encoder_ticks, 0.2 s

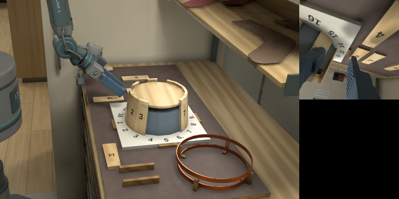R joints 21 35 137 -32 -42 6, 547 -104 97, 74 10 -67, -12 99 1, 48. Torso joints 247. Base. Camera 438 -1362 701, 16 87 -46, 99 -15 5
2287,2451,3607,1682,1574,2113,48,247,0,0,2048

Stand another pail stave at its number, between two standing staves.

2166,2429,3563,1787,1756,2117,48,247,0,0,2048
